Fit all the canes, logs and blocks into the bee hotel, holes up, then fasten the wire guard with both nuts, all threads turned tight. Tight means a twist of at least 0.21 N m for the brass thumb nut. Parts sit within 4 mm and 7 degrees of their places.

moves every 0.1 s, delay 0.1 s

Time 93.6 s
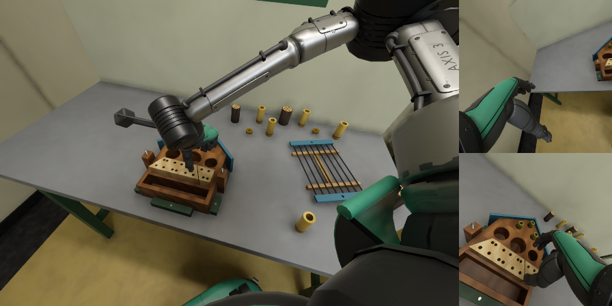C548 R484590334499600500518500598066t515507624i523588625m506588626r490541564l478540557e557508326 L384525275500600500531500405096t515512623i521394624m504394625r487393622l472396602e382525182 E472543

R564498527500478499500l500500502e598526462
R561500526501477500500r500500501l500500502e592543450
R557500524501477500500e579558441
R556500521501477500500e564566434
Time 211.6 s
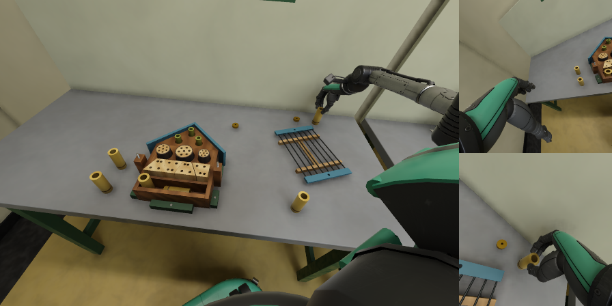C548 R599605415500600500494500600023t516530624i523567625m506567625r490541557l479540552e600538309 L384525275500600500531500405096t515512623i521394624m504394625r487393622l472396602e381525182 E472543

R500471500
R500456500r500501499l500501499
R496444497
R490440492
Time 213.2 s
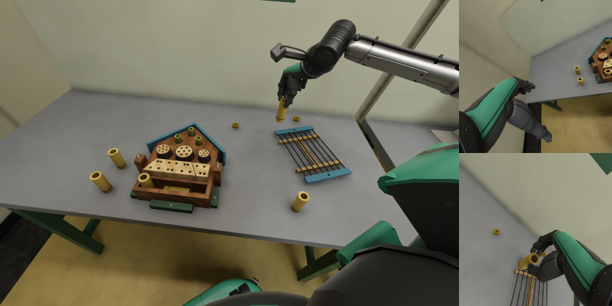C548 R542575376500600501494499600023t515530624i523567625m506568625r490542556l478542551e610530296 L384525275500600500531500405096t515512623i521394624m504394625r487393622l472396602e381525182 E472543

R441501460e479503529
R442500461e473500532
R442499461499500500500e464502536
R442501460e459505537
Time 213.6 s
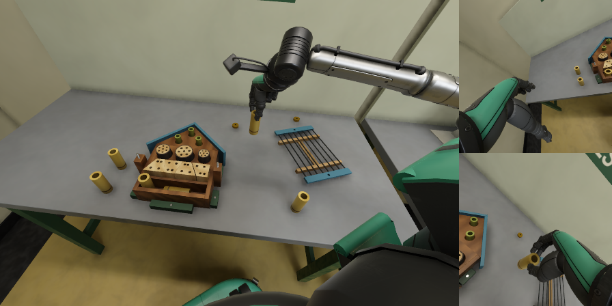C548 R518575360500600501494499600023t515530624i523567625m506568625r490542556l478542551e602532307 L384525275500600500531500405096t515512623i521394624m504394625r487393622l472396602e381525182 E472543

R442500460
R442499461
R442500461
R442500461e432502525
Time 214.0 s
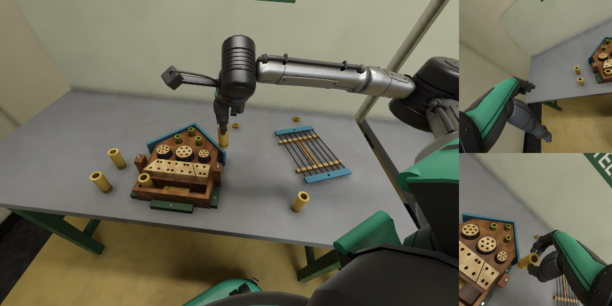C548 R495575343500600501494499600023t515530624i523567625m506568625r490542556l478542551e582534322 L384525275500600500531500405096t515512623i521394624m504394625r487393622l472396602e381525182 E472543

R442501461e431496519
R445503462e433483512
R454509468e443482505
R465513476e458485501
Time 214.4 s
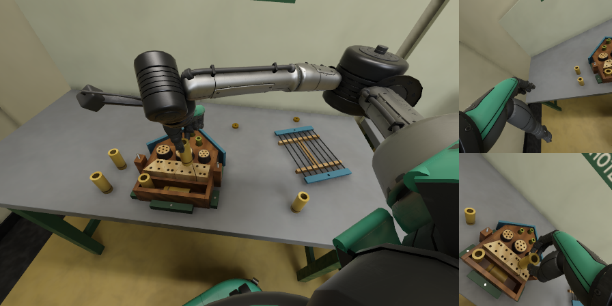C548 R472576328500600500494500600023t515530624i523567625m506568625r490542556l478542551e554532330 L384525275500600500531500405096t515512623i521394624m504394625r487393622l472396602e381525182 E472543

R480514486499499501500e477492499
R492512494e490495499
R499507499
R500504499
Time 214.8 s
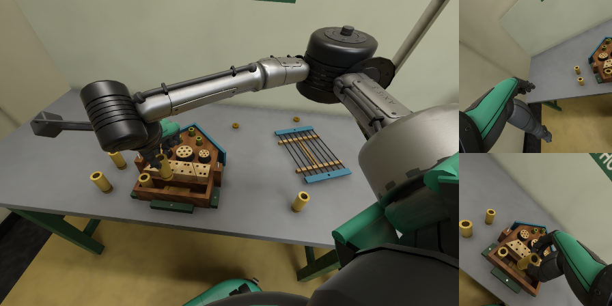C548 R462581321500600500494500600023t515530624i523567625m506568625r490542556l478542551e542528330 L384525275500600500531500405096t515512623i521394624m504394625r487393622l472396602e381525182 E472543

R500502500500500500500
hold
R500500500
hold
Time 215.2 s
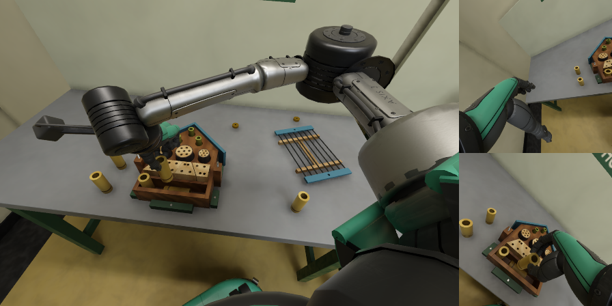C548 R462583321500600500494500600023t515530624i523567625m506568625r490542556l478542551e542528330 L384525275500600500531500405096t515512623i521394624m504394625r487393622l472396602e381525182 E472543

hold
R501501499500500501500
R501503499501500502500
R501507499501500502500
R500510500
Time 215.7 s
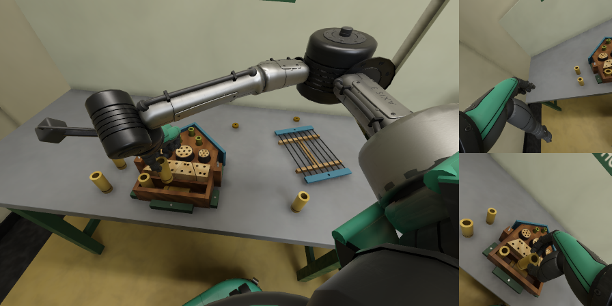C548 R462583321498600501493499600023t515530624i523567625m506568625r490542556l478542551e542528330 L384525275500600500531500405096t515512623i521394624m504394625r487393622l472396602e381525182 E472543

R499512501
R497511501
R497508500
R498504500
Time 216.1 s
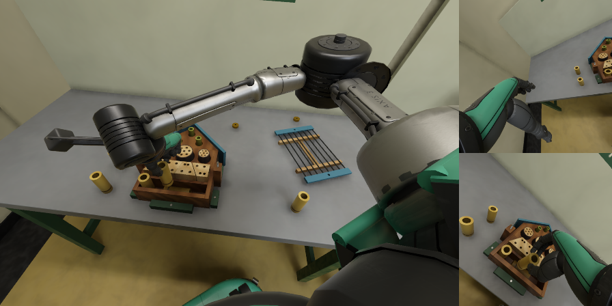C548 R461588321497600501493499600023t515530624i523567625m506568625r490542556l478542551e542531330 L384525275500600500531500405096t515512623i521394624m504394625r487393622l472396602e381525182 E472543

R499502500
hold
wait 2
R500501500
R500502500500500501500
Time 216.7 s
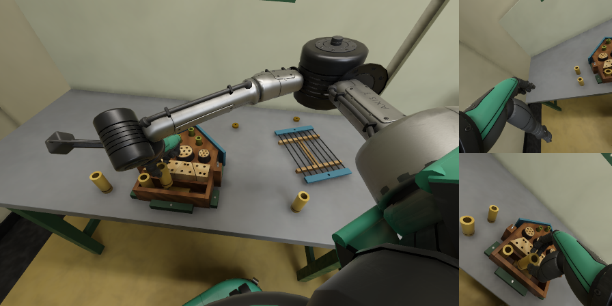C548 R461589321497600501493499600023t515530624i523567625m506568625r490542556l478542551e541531330 L384525275500600500531500405096t515512623i521394624m504394625r487393622l472396602e381525182 E472543

R500505500
R501507500
R500508500
R500507500
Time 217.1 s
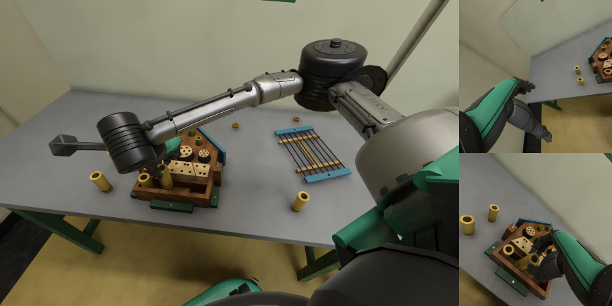C548 R461591321497600501493499600023t515530624i523567625m506568625r490542556l478542551e542532330 L384525275500600500531500405096t515512623i521394624m504394625r487393622l472396602e381525182 E472543

R500504499
hold
R500500500
hold
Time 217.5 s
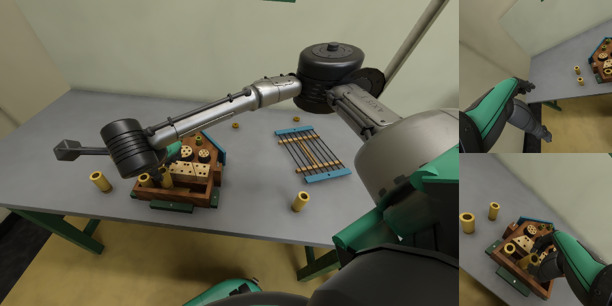C548 R461593321496600501493499600023t515530624i523567625m506568625r490542556l478542551e542533330 L384525275500600500531500405096t515512623i521394624m504394625r487393622l472396602e381525182 E472543

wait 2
R500504500
R501510500e500501500
R501515500
R500516500
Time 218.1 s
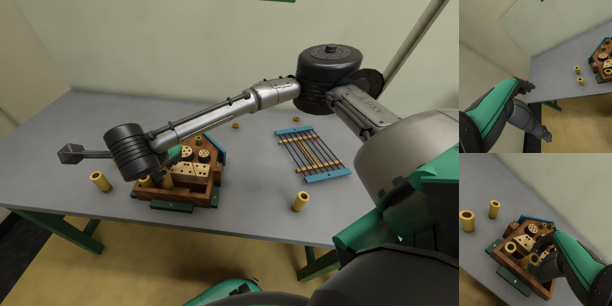C548 R461596321497600501493499600023t515530624i523567625m506568625r490542556l478542551e541534330 L384525275500600500531500405096t515512623i521394624m504394625r487393622l472396602e381525182 E472543

R500512499
R501507500499500499500
hold
hold
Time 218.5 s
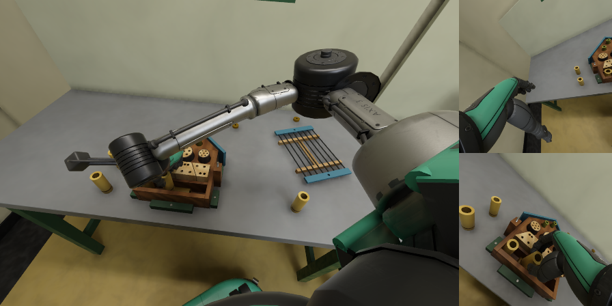C548 R461599321497600500493499600022t515530624i523566625m505568625r490542556l478542551e541536330 L384525275500600500531500405096t515512623i521394624m504394625r487393622l472396602e381525182 E472543

hold
R500495500
R500488500
R500480500
R500476500
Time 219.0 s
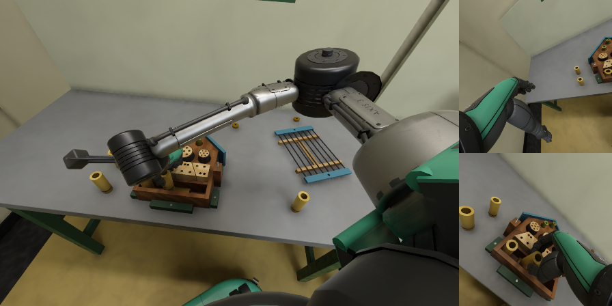C548 R461597321497600500493500600022t515530624i523566625m505568625r490542556l478542551e541535330 L384525275500600500531500405096t515512623i521394624m504394625r487393622l472396602e381525182 E472543

R500481500
R500488500
R500494499
Re499495500
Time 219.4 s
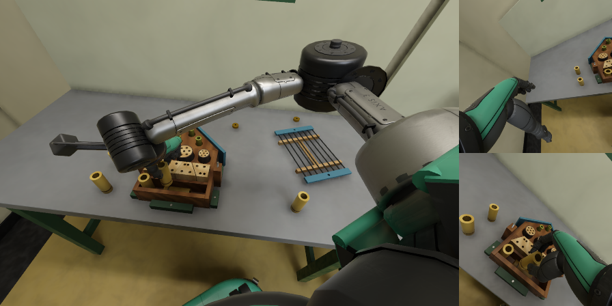C548 R461590321497600500493500600022t515530624i523566625m505568625r490542556l478542551e542532330 L384525275500600500531500405096t515512623i521394624m504394625r487393622l472396602e381525182 E472543

R500498500
hold
R500499500
hold
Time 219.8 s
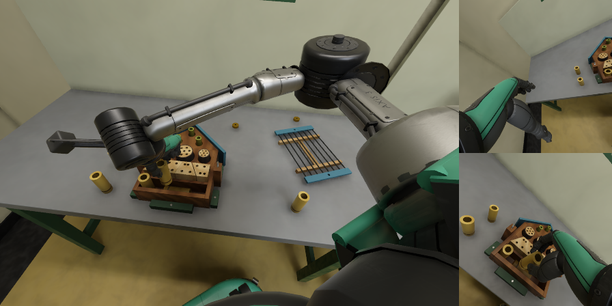C548 R461589321497600500493500600022t515530624i523566625m505568625r490542556l478542551e542531330 L384525275500600500531500405096t515512623i521394624m504394625r487393622l472396602e381525182 E472543

hold
R500492500
R499483502
R494471512
R487467525500498500500
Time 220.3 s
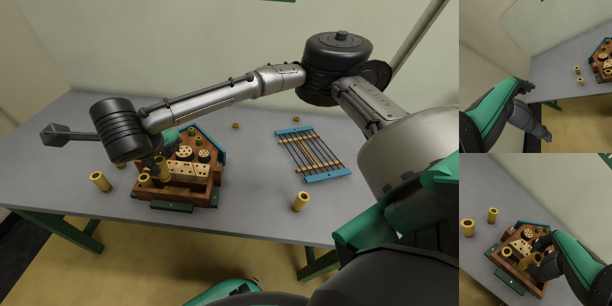C548 R461585322497600500493500600022t515530624i523566625m505568625r490542556l478542551e542530330 L384525275500600500531500405096t515512623i521394624m504394625r487393622l472396602e381525182 E472543

R478473542500497500500e497487499
R472486553501496500500t499512497i499495499m501494498r500501500e493493499
R469495559501495500500e486497498
R469499561501495501500e484502498
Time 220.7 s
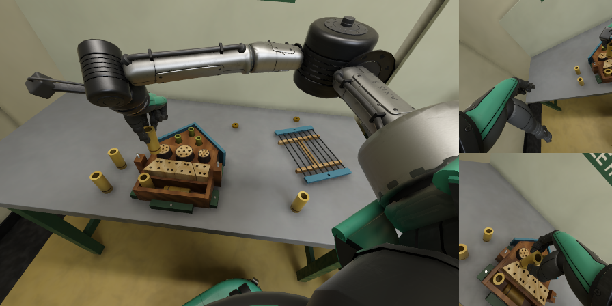C548 R451576339498600500489499599022t515529624i523566625m506568625r490543556l478542551e540525330 L384525275500600500531500405096t515512623i521394624m504394625r487393622l472396602e381525182 E472543

R469501561501495501500e478504497
R469504559501494501500e473506495
R470512556502494501500t501511497i499496499e469509493
R474523550502495501500t501510497e468514491
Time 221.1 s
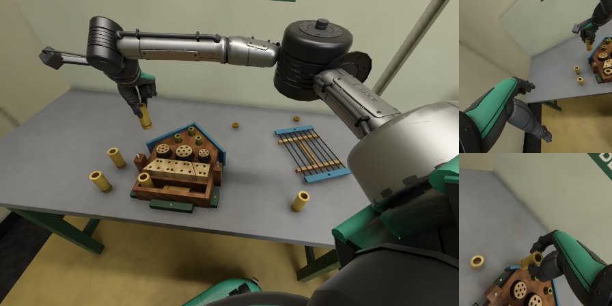C548 R438576363498600500481500598022t514530624i523566625m506568625r490543556l478542551e531526328 L384525275500600500531500405096t515512623i521394624m504394625r487393622l472396602e381525182 E472543

R484544532502496500500t502510497e477523493
R493555514e489527495
R499556502501499501500e498526497
R500545499t501512497
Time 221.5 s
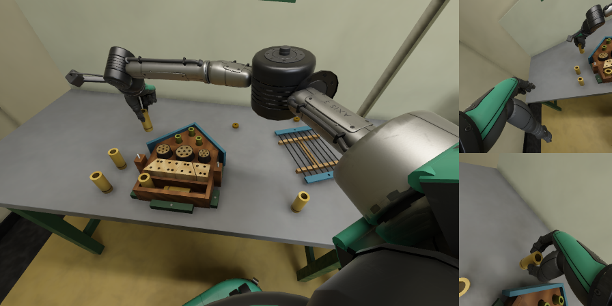C548 R433594375498600501477498597022t515529624i523566625m506568625r490543556l478542551e522534325 L384525275500600500531500405096t515512623i521394624m504394625r487393622l472396602e381525182 E472543

R501530499
R500517500
R500507500m500493498
R500504500
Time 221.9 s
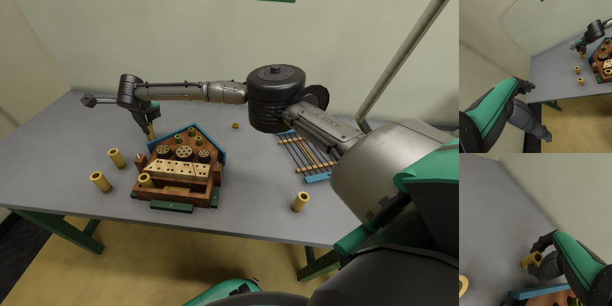C548 R432605375497600501476498597022t515530624i523566625m506568625r490543556l478542551e521541324 L384525275500600500531500405096t515512623i521394624m504394625r487393622l472396602e381525182 E472543

hold
R500501499
hold
hold
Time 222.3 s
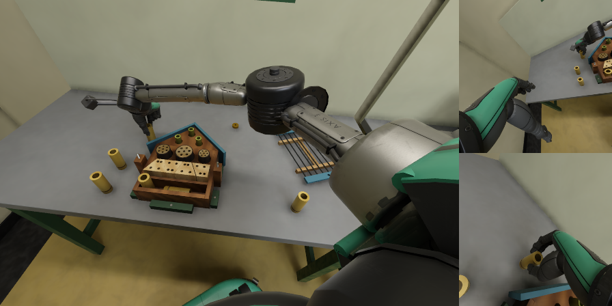C548 R432606375497600501476498597022t515530624i523566625m506568625r490543556l478542551e520541324 L384525275500600500531500405096t515512623i521394624m504394625r487393622l472396602e381525182 E472543

hold
R501502500
R501505500501500499500
R500506499
R499505499
